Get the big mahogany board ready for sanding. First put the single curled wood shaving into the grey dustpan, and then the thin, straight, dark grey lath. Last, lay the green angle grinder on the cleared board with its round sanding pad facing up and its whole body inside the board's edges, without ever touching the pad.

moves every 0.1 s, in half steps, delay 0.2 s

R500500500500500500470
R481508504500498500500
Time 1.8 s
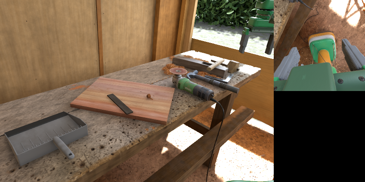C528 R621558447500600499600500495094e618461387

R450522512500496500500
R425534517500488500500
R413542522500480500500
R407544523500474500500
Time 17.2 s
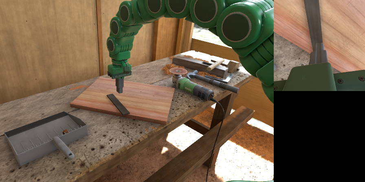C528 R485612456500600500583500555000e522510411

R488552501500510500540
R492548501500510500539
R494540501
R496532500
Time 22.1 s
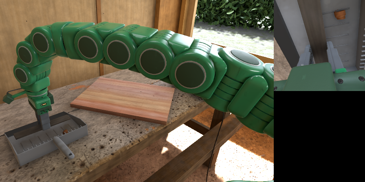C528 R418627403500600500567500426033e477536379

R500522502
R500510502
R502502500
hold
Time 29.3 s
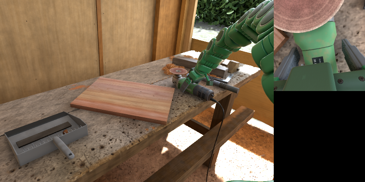C528 R577631509473590534579500562094e604530432

R500500500500500500460
R500500500500500500460
R500498498500500500460
R500498500500500500490
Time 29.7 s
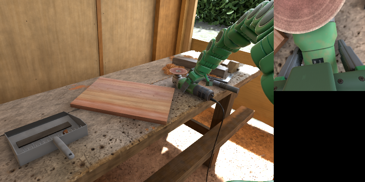C528 R577631509473590534579500562065e604530432

R500498500500500500490
R500498500500500500490
R500490500
R500480500
R500470500
R502462500
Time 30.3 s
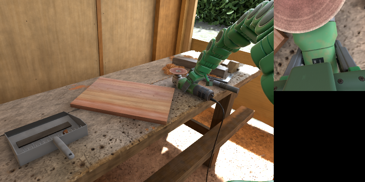C528 R577631509473590534579500562063e604529432

R502462498
R502474498
hold
hold
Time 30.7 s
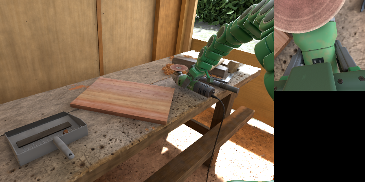C528 R577626508473590534579500562063e605525431

hold
hold
hold
hold
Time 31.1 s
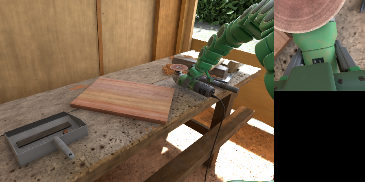C528 R577626509473590534579500562063e605526431

hold
hold
hold
hold
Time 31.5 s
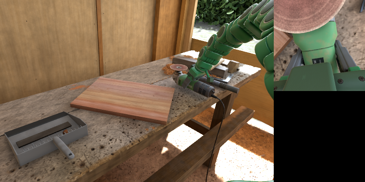C528 R577626509473590534579500562063e605526431

hold
R493456495
R477428491500498500500
R441432485500492500500
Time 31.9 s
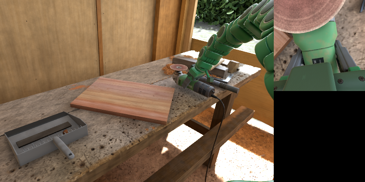C528 R576623508473590534579500561063e605524430

R412458477498484498500
R395478469498478498500
R393488467498476498500
R391492467498476500500
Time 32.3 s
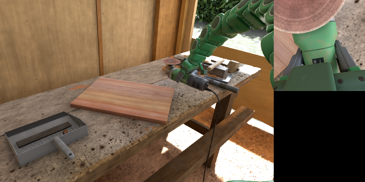C528 R559615504471591531572500570063e596516429

R391492467498476500500
R391490465498476500500
R389490465500474500500
R393490467500474500500
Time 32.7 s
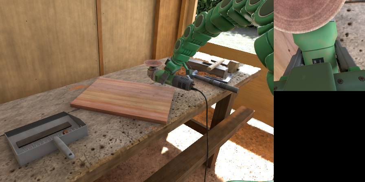C528 R536615496466591524558500581063e581516429

R395488469500476500500
R393486471502476502500
R391488469502476502500
R397492467500478502500
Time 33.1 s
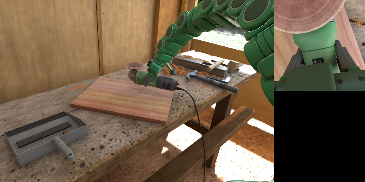C528 R512615490462591517541500591063e564517427

R405496468500480502500
R422504479502486504500e443526487
R439518485502492504500e455532489
R465532488e470532498
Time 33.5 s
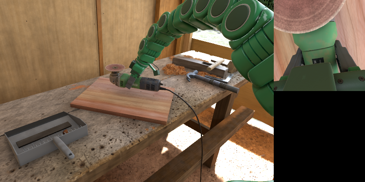C528 R491617483459591511528501596063e548521425

R487534494e486526502
R498524498502500500500e497518506
R502512500e502510504
R502500500e506502503
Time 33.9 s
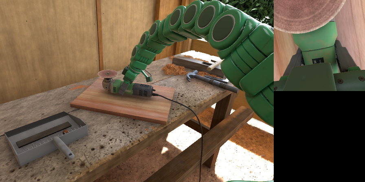C528 R486626482459591510526501597063e543528425

Re508498503
R502494498502500502500
hold
hold
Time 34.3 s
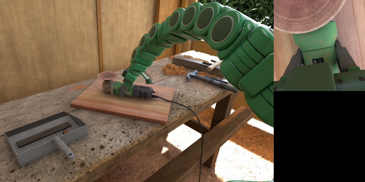C528 R486626482459590511526500597063e543529425

hold
R500502500500500502531
hold
hold
hold
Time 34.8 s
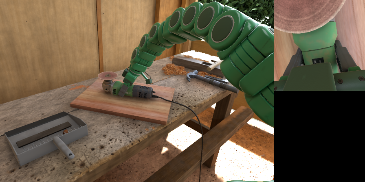C528 R486627482458590511526500597078e543529425

hold
hold
R502498500
R506484497
R515470496
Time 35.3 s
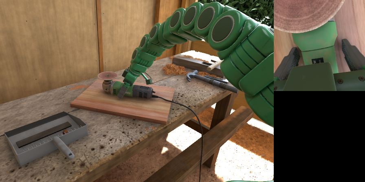C528 R486626482458590511526500597094e544529425

R521454494
R527442491
R529428489
R529414493
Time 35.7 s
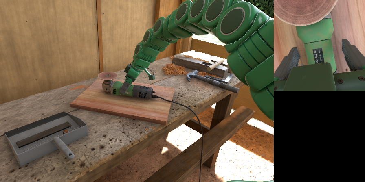C528 R491617480458590511526500597094e550521424

R525408495
R523410497
R517418496
R513438495
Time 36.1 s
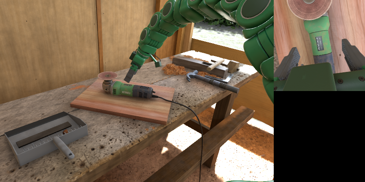C528 R496598479458590512526500596094e558506420

R506466497
R502488500
hold
hold
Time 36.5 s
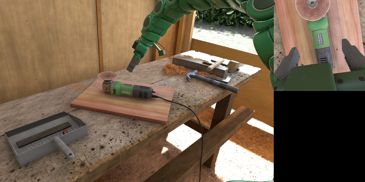C528 R498589479458590511526500597094e560501419

hold
hold
hold
hold
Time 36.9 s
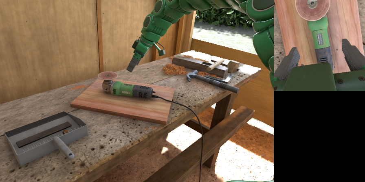C528 R498590479458590511526500597094e560501419

hold
hold
hold
hold
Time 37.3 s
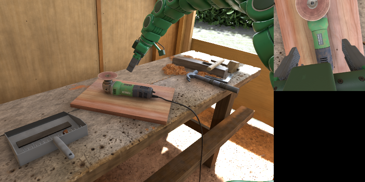C528 R498589479458590511526500597094e560501419

done
